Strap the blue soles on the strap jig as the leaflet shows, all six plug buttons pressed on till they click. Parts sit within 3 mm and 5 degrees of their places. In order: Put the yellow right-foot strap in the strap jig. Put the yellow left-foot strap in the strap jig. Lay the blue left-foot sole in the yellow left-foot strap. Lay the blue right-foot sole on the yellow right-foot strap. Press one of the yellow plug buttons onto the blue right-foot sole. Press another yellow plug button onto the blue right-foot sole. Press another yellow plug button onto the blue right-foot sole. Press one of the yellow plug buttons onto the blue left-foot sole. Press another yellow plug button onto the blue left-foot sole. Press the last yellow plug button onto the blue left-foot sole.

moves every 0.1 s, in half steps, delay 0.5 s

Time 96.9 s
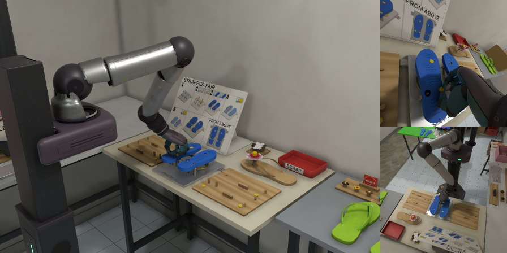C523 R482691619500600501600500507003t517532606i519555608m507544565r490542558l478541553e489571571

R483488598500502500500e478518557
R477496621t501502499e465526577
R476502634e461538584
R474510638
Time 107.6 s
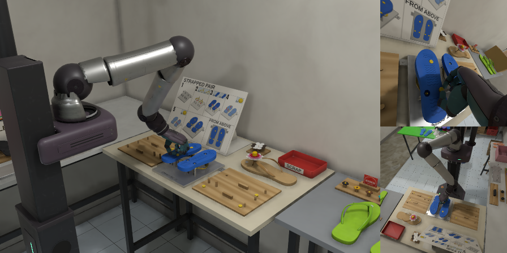C523 R482691619501600500600499507001t518534606i518556608m507544565r490542558l478541553e489571572

hold
R499504497
R498508496
R497510498
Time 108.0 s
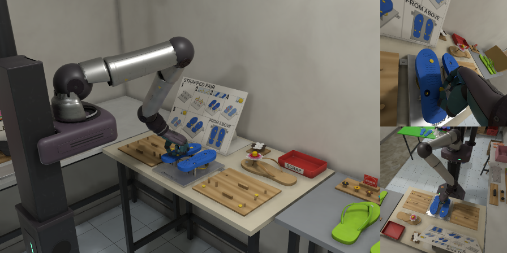C523 R482691619501600500600499507001t518534606i519556608m507544565r490542558l478541553e489571572

R497514498
R497514498
R497514498
hold
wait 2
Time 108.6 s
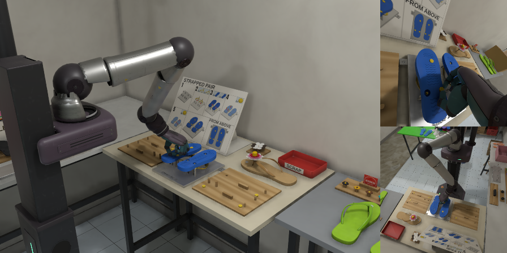C523 R482692619501600500600499507002t518534606i519557607m507544565r490542558l478541553e489572572

R498506499
R501498498i501497500
Rt500501500i500499500
Rt500499500i500501500
Rt500496500i499504499
Rt500494500i499506499
R498498499t500492501i499511501m500500504r500500502l500498502
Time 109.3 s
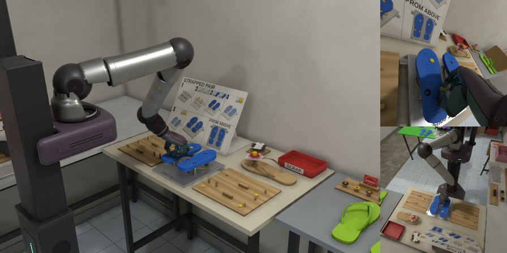C523 R482692619501600500600499507002t518534606i519557607m507544565r490542558l478541553e489572572

Rt499492501i499508501m500500506l500498503
Rt499493501m500500506r501497504l500499502
Ri500501500m499500505r500498504l500500502
R498496499l501500502
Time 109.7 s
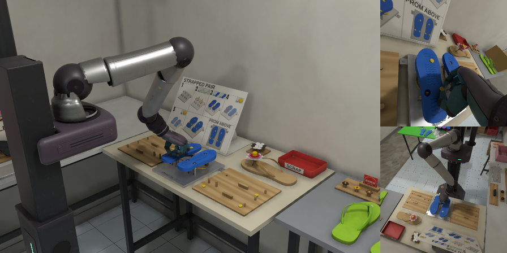C523 R482692619501600500600499507003t518533606i519557607m507544565r490542558l478541553e489572572

R499492497m500500502r500500502
Rt500501500m500500501r500500502l501500502
Rt500504500m500500501l500500502
hold
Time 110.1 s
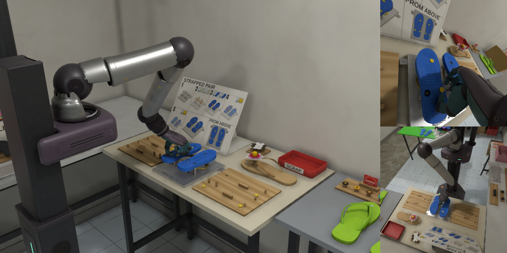C523 R482692619501600500600499507017t517524606i517568607m507544571r490540561l478540555e489571572

Rr500501501
Rl500500501
hold
R502494494500502500500
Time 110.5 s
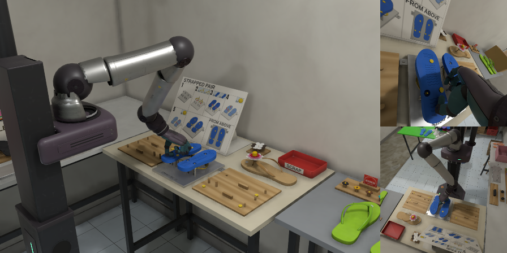C523 R482691619501600500600499507018t517523606i518568607m506544574r490539565l479539558e489571572

R508488484500506500500
R520484465500512500500e510488469
R535486442502518501500e515486450
R549490420502524501500e519484434
R560494403500528500500e519482422
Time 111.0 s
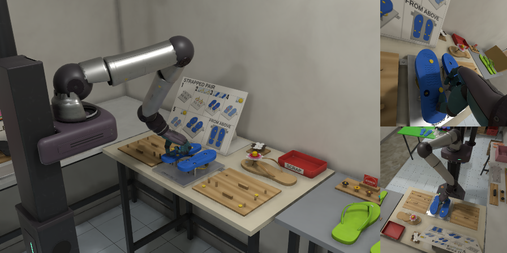C523 R482691619501600500600499507014t517526606i518568607m506544574r490540566l478539559e489571572

R563496393500532500500
R567500388500534500500
R565506390500534500500
R566514393500532500500e510496428
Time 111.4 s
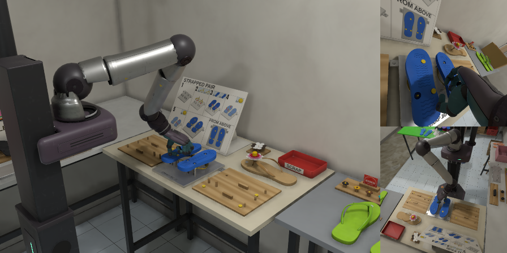C523 R487689612500600500600500498014t517526606i518568607m506544574r490540566l478539559e491568565

R559526405500530500500e511510434
R548538417500526500500
R534548439500518500500
R521552459500512500500
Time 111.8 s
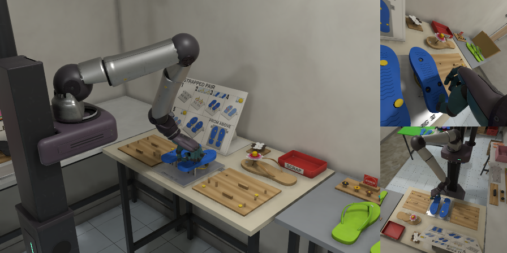C523 R497689595500600500598500481014t517526606i518568607m506544574r490540566l478539559e493565553

R511544479
hold
hold
R498502499
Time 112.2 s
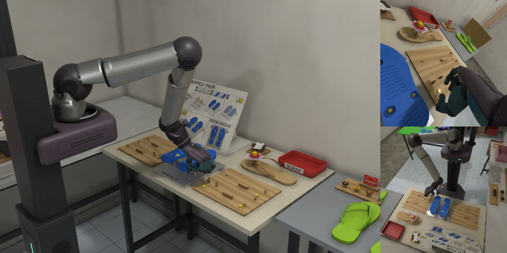C523 R506694581500600501594500466014t517526606i518568607m506544574r490540566l478539559e495568544

hold
hold
hold
hold
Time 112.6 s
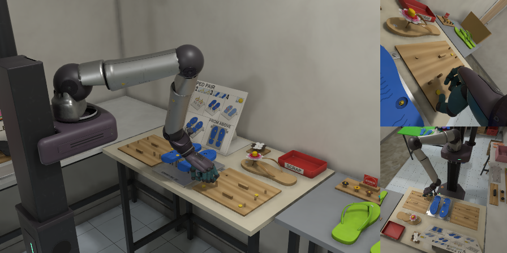C523 R508699579500600500593500464014t517526606i518568607m506544574r490540566l478539559e496572543

hold
hold
R498512499
R496524500498502499500
R496534500
R497532501
R498522499500500500500
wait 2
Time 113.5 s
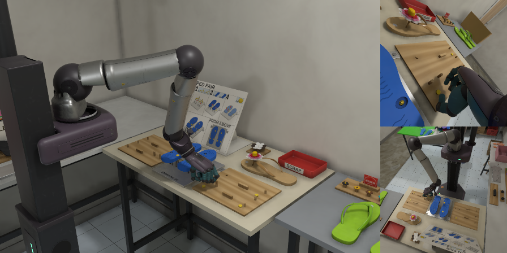C523 R508700579500600500593500464014t517526606i518568607m506544574r490540566l478539559e496574544

hold
Rt501504500i500495500
hold
hold
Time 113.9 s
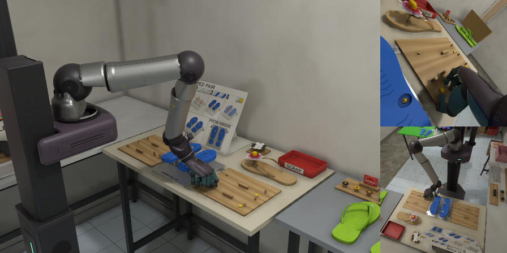C523 R507705579500600500593500463014t517526606i518568607m506544574r490540566l478539559e496578545

Rt500503500i500495500
Ri501495500
Rt500502500
Rt500502500i501495500
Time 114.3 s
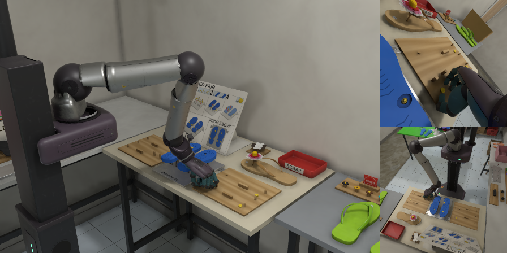C523 R507706579500600500593500463010t517529606i518564608m506544574r490540566l478539559e496578545

Rt500503500i500495500
Rt500502500i499500500
Rt500501499i500499499m500500499r500500499l501500499
Rt501502498i501498498m500500497r500500497l501500498
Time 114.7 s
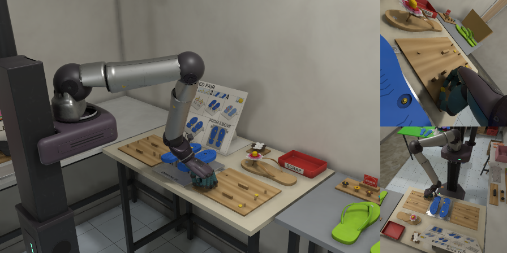C523 R507706579500600500593500463005t517532607i518559608m506544574r490540566l478539559e496578545

Rt501503498i501496498l501500497
Rm500500497r500500497
Rt500502499m500500497r500500497l500500498
Rm500500497r500500497l500500498
Rm500500497l500500498
Rt500502499i500496499m500500497r500501498l500501498
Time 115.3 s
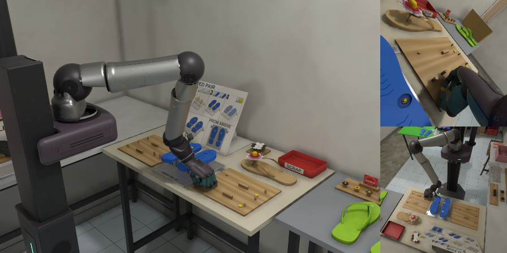C523 R507705579500600500593500463002t518534606i519558608m506544572r490540564l479539558e496578545

R497486501e500492493
R496464502e497472493
R491436511500496500500m500501499r500501499l500501499e494448491
R481412526500492500500e489428498
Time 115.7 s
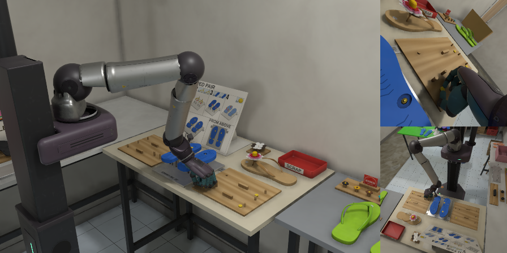C523 R507705579500600500593500463002t518534606i519557607m506544569r490540561l479540555e496578545

R467408548500484500500
R451416569500478500500
R440436587500472500500
R432456599500470500500
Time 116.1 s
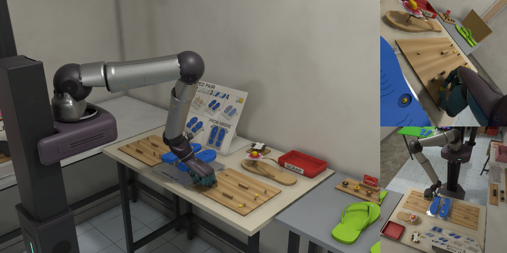C523 R507704579500600500593500463001t518534606i518557608m506544566r490541559l479541554e496577544

R428474606500468500500e487496572
R427486607500466500500e487510577
R424494608500466500500e485518579
R426498609500464500500e482518584
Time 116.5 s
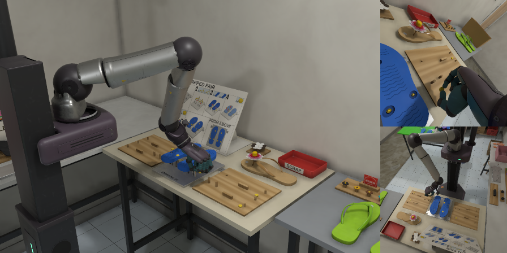C523 R502689587500600500596500471002t518534606i518557608m506545565r490542559l478541553e494564548

R428502606500466500500e479520581
R433504597500468500500e478520576
R443506582500474500500e479520563
R455508564500480500500
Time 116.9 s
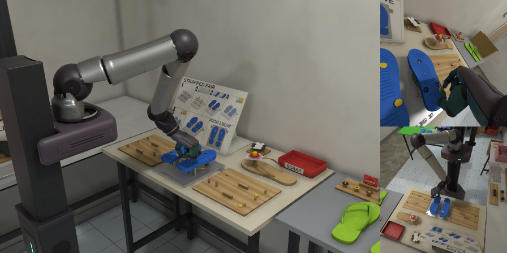C523 R491685603500600500599500489002t518534606i518557608m506545565r490542559l478541553e491564560

R470508543502486501500
R483506523
hold
hold
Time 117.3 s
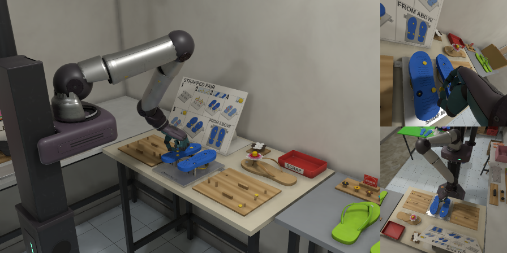C523 R481685618500600499600500505002t518534606i518557608m506545565r490542559l478541553e489566570

hold
hold
hold
hold
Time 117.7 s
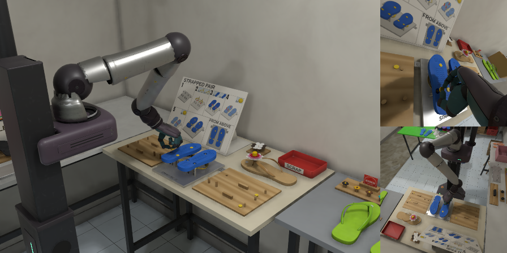C523 R475686627500600499599500515002t518534606i518557608m506545565r490542559l478541553e486569577

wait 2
R498508496
R499518494
R499524494
R500522496501502498500
R500518496
R499512497
R499508497
